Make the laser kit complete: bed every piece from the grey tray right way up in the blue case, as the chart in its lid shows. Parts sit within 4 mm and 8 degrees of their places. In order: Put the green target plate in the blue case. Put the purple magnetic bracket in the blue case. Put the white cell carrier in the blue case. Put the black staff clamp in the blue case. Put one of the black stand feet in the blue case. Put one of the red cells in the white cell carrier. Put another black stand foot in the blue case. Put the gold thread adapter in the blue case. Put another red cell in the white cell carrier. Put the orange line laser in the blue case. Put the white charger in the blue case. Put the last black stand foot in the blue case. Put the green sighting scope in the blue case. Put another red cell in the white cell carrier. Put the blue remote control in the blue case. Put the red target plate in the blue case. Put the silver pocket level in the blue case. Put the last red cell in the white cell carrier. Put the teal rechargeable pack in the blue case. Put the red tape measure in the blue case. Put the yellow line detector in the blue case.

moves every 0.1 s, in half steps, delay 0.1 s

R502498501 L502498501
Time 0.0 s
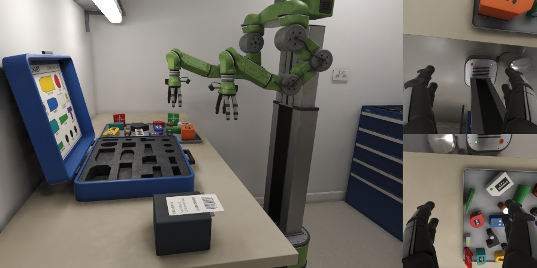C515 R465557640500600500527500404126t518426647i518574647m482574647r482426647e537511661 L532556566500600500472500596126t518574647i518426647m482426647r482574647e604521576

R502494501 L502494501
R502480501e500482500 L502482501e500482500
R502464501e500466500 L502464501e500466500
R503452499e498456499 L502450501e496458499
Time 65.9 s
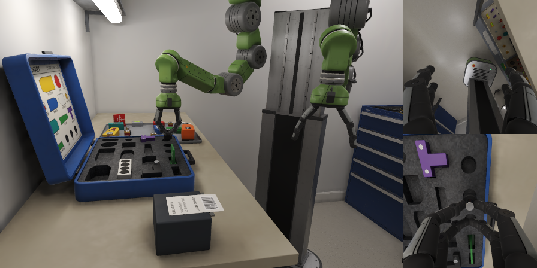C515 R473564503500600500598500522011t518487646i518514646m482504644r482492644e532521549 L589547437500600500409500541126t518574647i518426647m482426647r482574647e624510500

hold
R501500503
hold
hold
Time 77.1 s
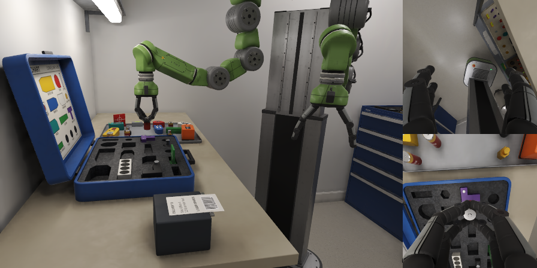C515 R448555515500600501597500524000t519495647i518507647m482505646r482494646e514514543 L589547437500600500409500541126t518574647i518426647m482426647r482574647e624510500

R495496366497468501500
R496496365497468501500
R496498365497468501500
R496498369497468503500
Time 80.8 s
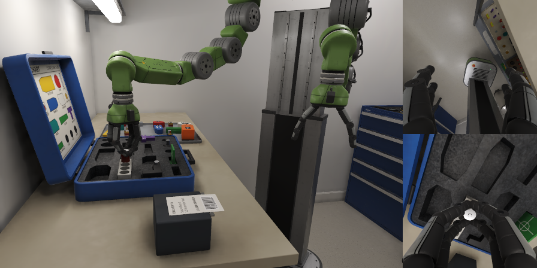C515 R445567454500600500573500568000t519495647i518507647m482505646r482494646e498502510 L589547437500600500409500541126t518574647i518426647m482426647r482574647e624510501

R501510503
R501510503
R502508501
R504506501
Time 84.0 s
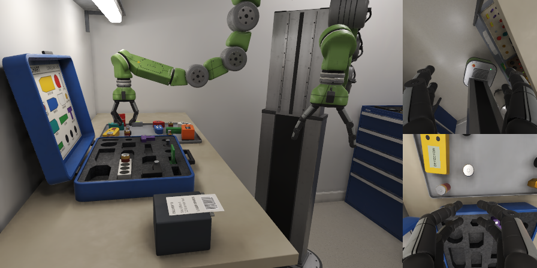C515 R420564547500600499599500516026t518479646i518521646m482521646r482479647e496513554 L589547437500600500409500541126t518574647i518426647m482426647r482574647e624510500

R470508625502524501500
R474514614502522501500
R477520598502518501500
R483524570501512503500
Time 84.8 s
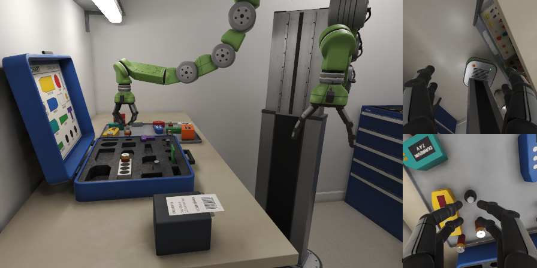C515 R412573578500600499600500496026t518479646i518521646m482521646r482479647e488510567 L589547437500600500409500541126t518574647i518426647m482426647r482574647e624510500

R503502499
hold
hold
hold
hold
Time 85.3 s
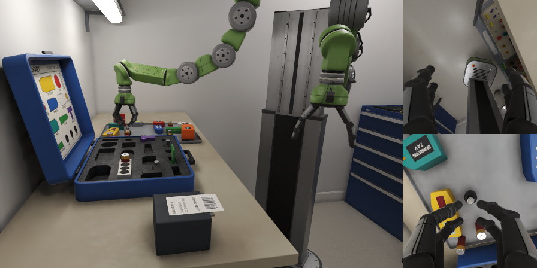C515 R412573578500600500600500495026t518479646i518521646m482521646r482479647e489511566 L589547437500600500409500541126t518574647i518426647m482426647r482574647e624510500

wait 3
R504502499
R506508500
R506520500
R504528499
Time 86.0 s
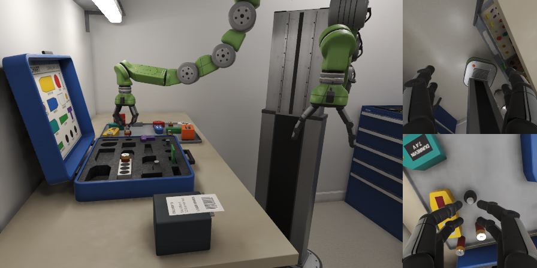C515 R412575578500600500600500495026t518479646i518521646m482521646r482479647e489512566 L589547437500600500409500541126t518574647i518426647m482426647r482574647e624510500

R504526499
R502516501
R502508501
hold
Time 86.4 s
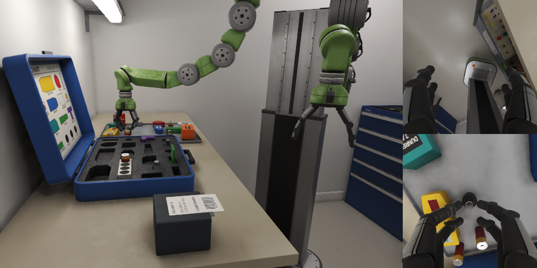C515 R413580578500600500600500495026t518479646i518521646m482521646r482479647e489512566 L589547437500600500409500541126t518574647i518426647m482426647r482574647e624510500

hold
hold
Rt500505500i500495500m500495500r500505500
hold
Rt500505500m500495500r500505500
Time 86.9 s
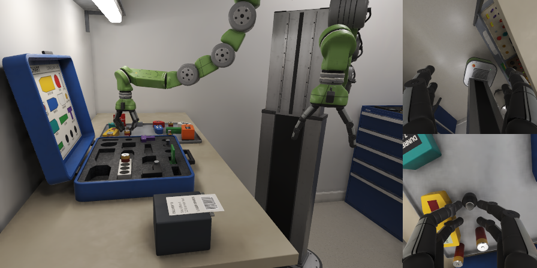C515 R413580578500600500600500495022t518481647i518519646m482519647r482481647e489512566 L589547437500600500409500541126t518574647i518426647m482426647r482574647e624510500

Rt500505500i500495500m500495500r500505500
Rt500505500i500495500m500495500r500505500
Rt500505500i500495500m500495500r500505500
Rt500502499i500497499m500498499r500503499
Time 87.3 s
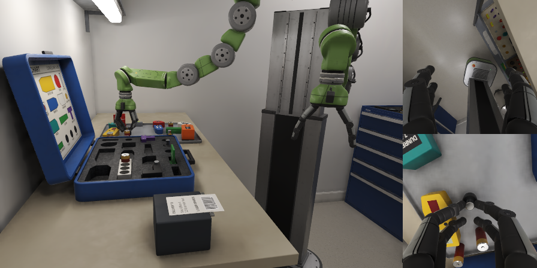C515 R413580578500600500600500495013t518486647i518515647m482513647r482487647e489512566 L589547437500600500409500541126t518574647i518426647m482426647r482574647e624510500

Rt500506497i500491496m500493497r500507497
Rt500510495i500485493m500488494r500512494
Rt500512495i500483493m500487494r500513494
R504492501t500512495i500483493m500490495r500510495
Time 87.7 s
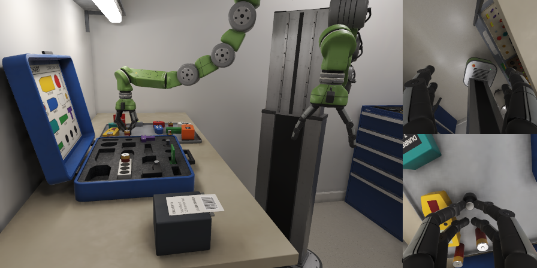C515 R413581578500600500600500495011t518487646i518514646m482506644r482494644e489512566 L589547437500600500409500541126t518574647i518426647m482426647r482574647e624510500

R504480501m500491496
R502460501
R503438499
R508426490501498498500
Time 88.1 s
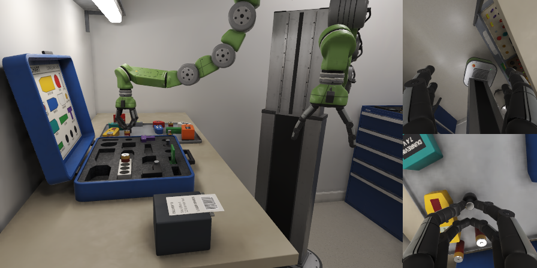C515 R413575578499600500600501495011t518487646i518514646m482506643r482494643e490511566 L589547437500600500409500541126t518574647i518426647m482426647r482574647e624510500

R518424474501494498500
R533436448500488500500
R549454422500482500500
R561468403501476498500
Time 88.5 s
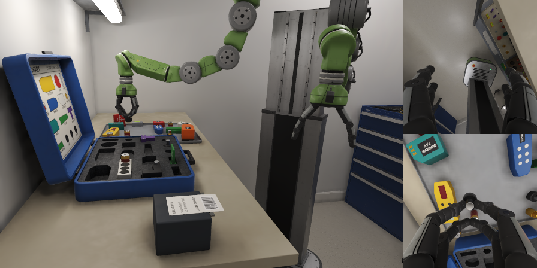C515 R418560570499600500600501502011t518487646i518514646m482506643r482494643e496511561 L589547437500600500409500541126t518574647i518426647m482426647r482574647e624510500

R572478390501474498500
R577486385499472497500
R580488384499472497500
R582486385499472497500
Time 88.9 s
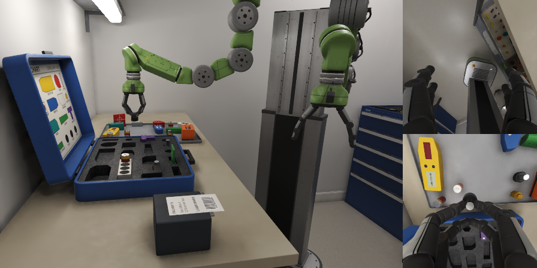C515 R433556546499600501598501521011t518487646i518514646m482506643r482494643e509514553 L589547437500600500409500541126t518574647i518426647m482426647r482574647e624510500

R583486387499472497500
R585486388499472497500
R587486389499472497500
R588486391499470497500
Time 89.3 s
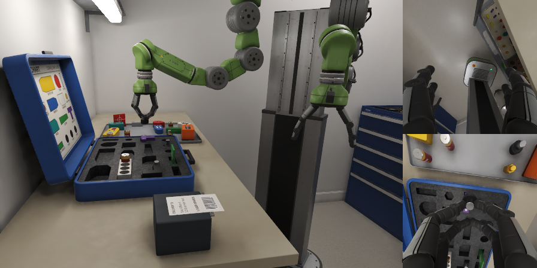C515 R451553521499600501591501541011t518487646i518514646m482506643r482494643e521514548 L589547437500600500409500541126t518574647i518426647m482426647r482574647e624510500

R590486392499470497500
R588488398499472497500
R583496405499474497500
R571512421499478497500
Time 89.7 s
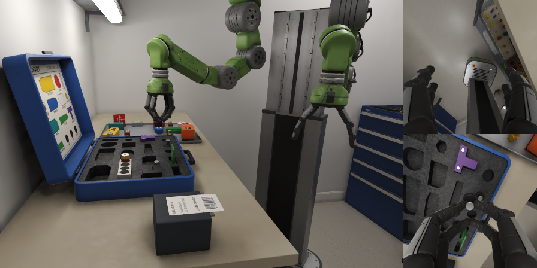C515 R469550498499600501580500560011t518487646i518514646m482506643r482494643e527513543 L589547437500600500409500541126t518574647i518426647m482426647r482574647e624510500

R552532444499484497500
R531548467498490499500
R514556486
R505548498
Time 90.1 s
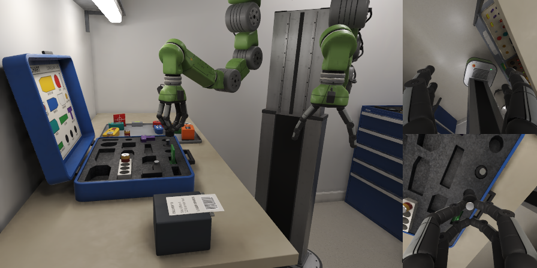C515 R479558487499600501574500568011t518487646i518514646m482506643r482494643e529519542 L589547437500600500409500541126t518574647i518426647m482426647r482574647e624510500

R504532501
R501518503
R501508503
hold
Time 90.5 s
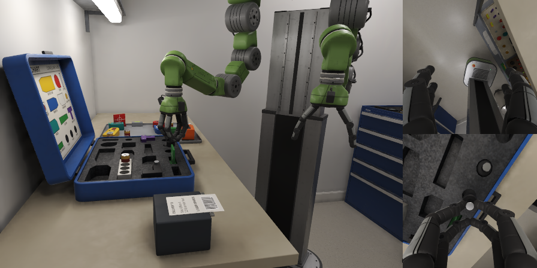C515 R479565487500600500574500568011t518487646i518514646m482506643r482494643e529522542 L589547437500600500409500541126t518574647i518426647m482426647r482574647e624510500

hold
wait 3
R501500503
hold
hold
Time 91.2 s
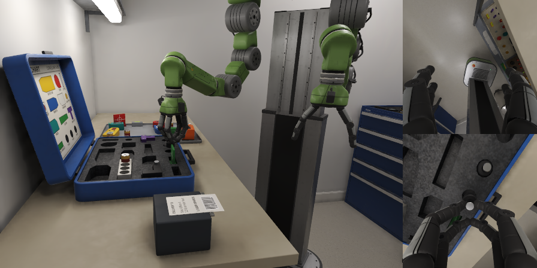C515 R479565487500600500574500568011t518487646i518514646m482506643r482494643e530522542 L589547437500600500409500541126t518574647i518426647m482426647r482574647e624510500

hold
R499506502
R497512503
R497512501
R500508500
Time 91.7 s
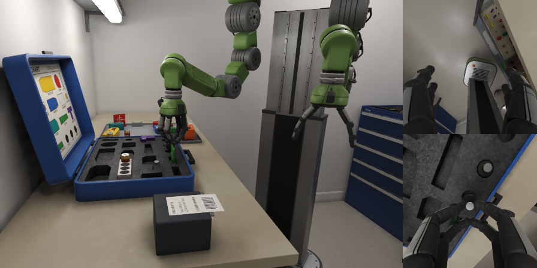C515 R478567488500600500574500568011t518487646i518514646m482506643r482494643e529523542 L589547437500600500409500541126t518574647i518426647m482426647r482574647e624510500

hold
R501500503
hold
hold
hold
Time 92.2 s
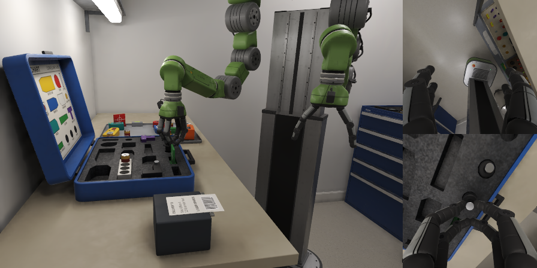C515 R478568488499600500574500568011t518487646i518514646m482506643r482494643e530523543 L589547437500600500409500541126t518574647i518426647m482426647r482574647e624510500

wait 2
R502502501
R502506501
R502508501
R501508503
R501508503
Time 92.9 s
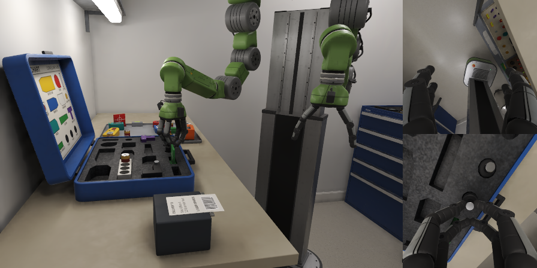C515 R478570487500600500574500568011t518487646i518514646m482506643r482494643e530524543 L589547437500600500409500541126t518574647i518426647m482426647r482574647e624510500

R500506500
R500506500
R501508503
R501508503
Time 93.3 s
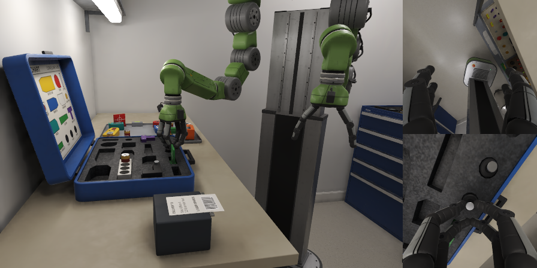C515 R478572487500600500574500568011t518487646i518514646m482506643r482494643e530525543 L589547437500600500409500541126t518574647i518426647m482426647r482574647e624510500

R502508501
R502506501
hold
hold
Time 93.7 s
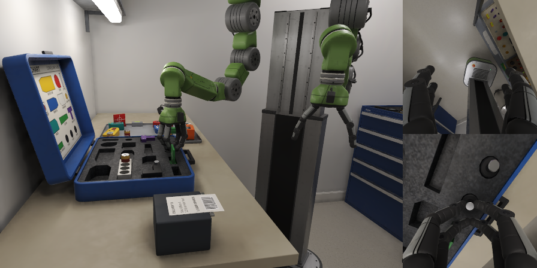C515 R478574487499600500574500568010t518487646i518514646m482506643r482494643e530525543 L589547437500600500409500541126t518574647i518426647m482426647r482574647e624510500

R501502503t500509496i500487495m500493497r500507497
Rt500503499i500496499m500498499r500502499
Rt500499500i500501500m500501500r500499500
R501498503t500499500i500501500m500501500r500499500
R501496503t500498500i500502500m500502500r500498500
R502494501t500498500i500502500m500502500r500498500
R502488501t500494500i500505500m500507501r500492501
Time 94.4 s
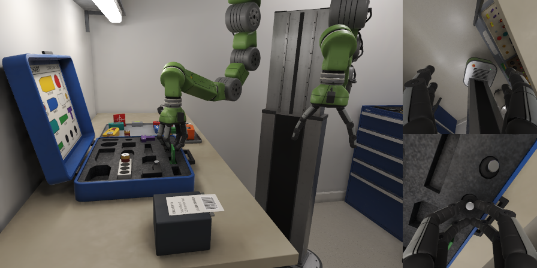C515 R478573487499600500574500568015t518485647i518516647m482508644r482492644e530525543 L589547437500600500409500541126t518574647i518426647m482426647r482574647e624510500

R501480503t500491500i500509500m500514502r500486502
R501466503t500492500i500507500m500514502r500486502
R500456500i500505500
R500452500m500506501r500494501
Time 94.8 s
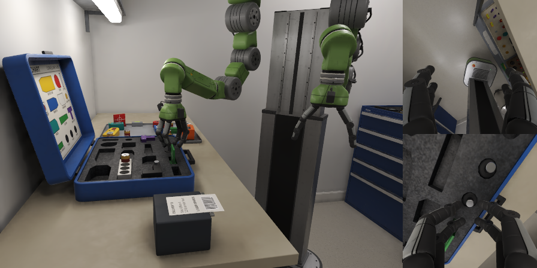C515 R478568488499600500574501568032t518476647i518524647m482521646r482479646e529523542 L589547437500600500409500541126t518574647i518426647m482426647r482574647e624510500

R502452501
R501462503
R501476503
hold
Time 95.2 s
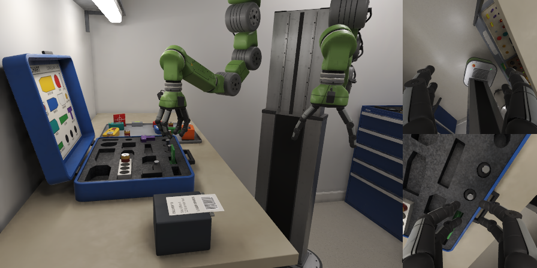C515 R478559487499600500574501568034t518475647i518525647m482524646r482476646e529519542 L589547437500600500409500541126t518574647i518426647m482426647r482574647e624510500

R502496501
hold
hold
hold
B504505497
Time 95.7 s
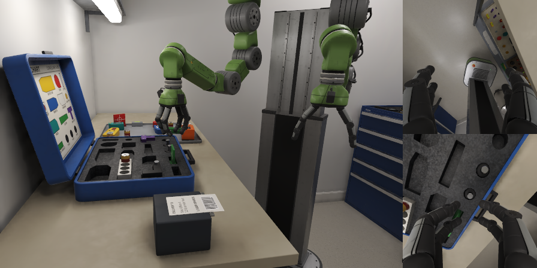C515 R478558487499600500574500568034t518475647i518525647m482525646r482475646e529518541 L589547437500600500409500541126t518574647i518426647m482426647r482574647e624510500

B512513492
B521522487
B528529483
B535536478
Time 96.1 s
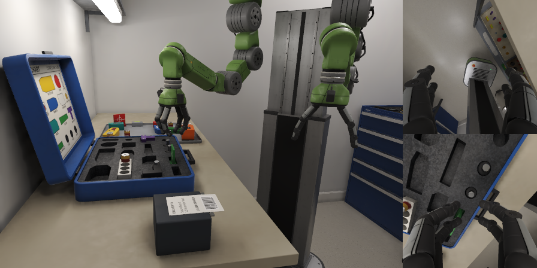C515 R478558483500600499576501565034t518475647i518525647m482525646r482475646e531519532 L588546430500600499410501543126t518574647i518426647m482426647r482574647e625510488

B540541475
B543544473
B544545472
R499500504 B544545472
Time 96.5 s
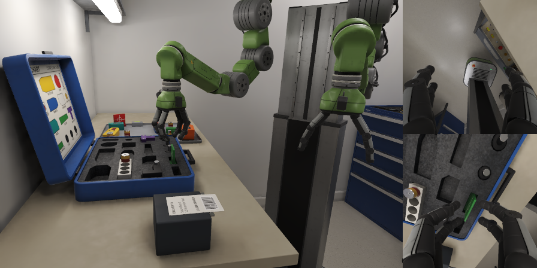C515 R478558465499600500580500559034t518475647i518525647m482525646r482475646e534519511 L583547403500600500414500550126t518574647i518426647m482426647r482574647e624510459

B542543474
B537538477
B532532480
B525526484
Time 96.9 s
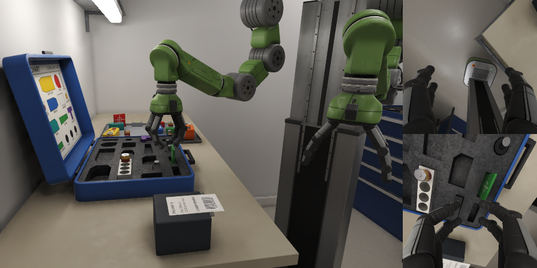C515 R476558449499600501585500553034t518475647i518525647m482525646r482475646e536519492 L576547379500600500418500557126t518574647i518426647m482426647r482574647e622510434

B517518489
B509509494
R501498509498500499500
hold
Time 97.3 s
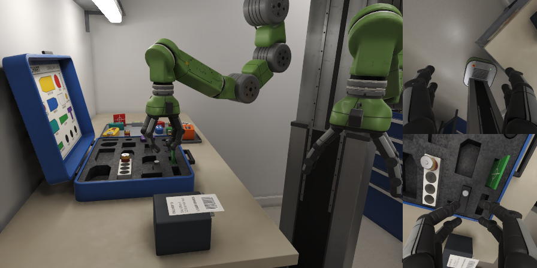C515 R475558444499600500586500550034t518475647i518525647m482525646r482475646e536519487 L573547371500600500419500559126t518574647i518426647m482426647r482574647e621510427

hold
hold
hold
hold
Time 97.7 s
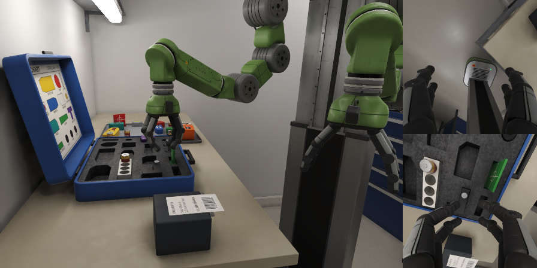C515 R475558445500600500586500551034t518475647i518525647m482525646r482475646e536519487 L573547373500600500419500559126t518574647i518426647m482426647r482574647e621510427

R503498499
hold
hold
R501498504
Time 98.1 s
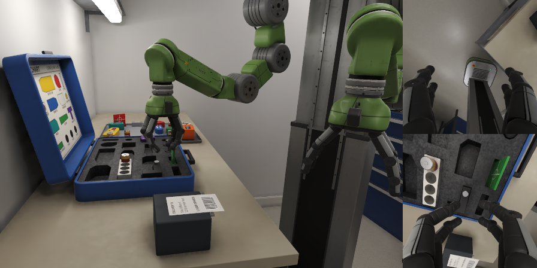C515 R475558444500600500586500551034t518475647i518525647m482525646r482475646e536519487 L573547372500600500419500559126t518574647i518426647m482426647r482574647e621510427

R497494509500504500500
R491490518500508500500
R479486541500516500500e496484511 Le500502500
R466486566500526500500
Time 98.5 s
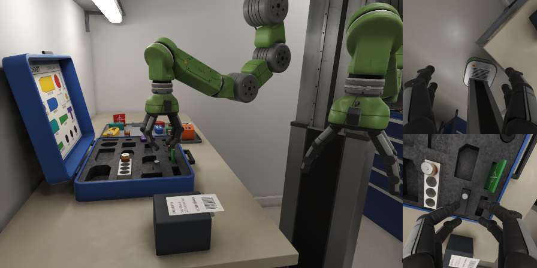C515 R474557448500600500588500547034t518475647i518525647m482525646r482475646e535517488 L573547372500600500419500559126t518574647i518426647m482426647r482574647e621510427

R455490594500536500500
R452496615500544500500
R455500626502548501500
R460504630502548501500
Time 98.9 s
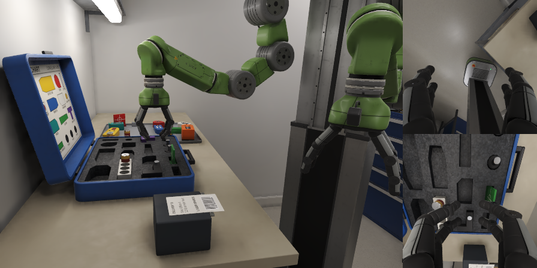C515 R464555469500600499598500519034t518475647i518525647m482525646r482475646e533516494 L573547372500600500419500559126t518574647i518426647m482426647r482574647e621511427

R467510633502546501500
R475512634502546501500
R485514635502546501500
R494514636502546501500
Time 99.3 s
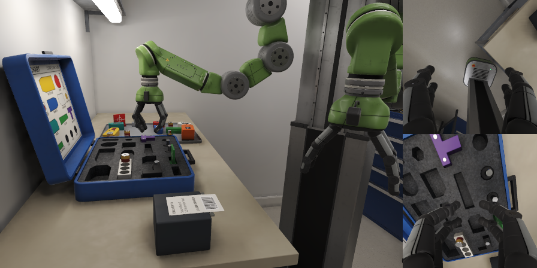C515 R457558498500600499599500484034t518475647i518525647m482525646r482475646e530518500 L573547372500600500419500559126t518574647i518426647m482426647r482574647e621511427

R502516637502546501500
R509516635504546501500
R518516634504546501500
R525518632502546501500
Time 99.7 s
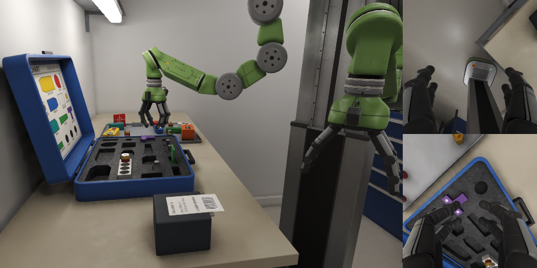C515 R457561528500600499587500451034t518475647i518525647m482525646r482475646e529519508 L573547372500600500419500559126t518574647i518426647m482426647r482574647e621511427

R531524622503542499500
R531528603503536499500
R524534575502526501500
R517536547502516501500
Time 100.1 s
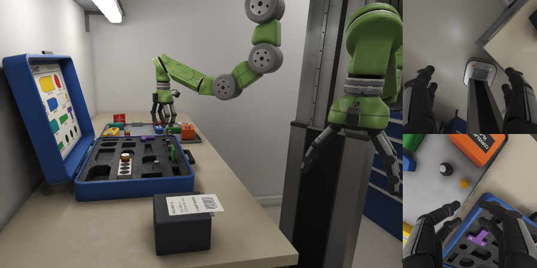C515 R463567553500600499569499427034t518475647i518525647m482525646r482475646e528521516 L573547372500600500419500559126t518574647i518426647m482426647r482574647e621511427

R511530523502508501500
R504522506
R501510498
R503502499502500501500
